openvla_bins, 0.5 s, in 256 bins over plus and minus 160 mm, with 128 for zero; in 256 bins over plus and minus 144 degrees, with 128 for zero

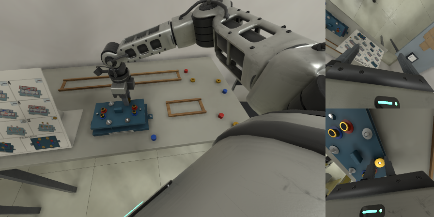R -154 -37 581, -1 61 79, 2 -79 61, 25. L -516 -18 -10, 0 61 79, -81 46 -36, 110. Base. Head -36 52. Camera 1333, 0 -61 -79

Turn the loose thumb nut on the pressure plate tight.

128 128 128 128 161 169 1 128 128 128 128 128 128 255 128 128 128 128 128
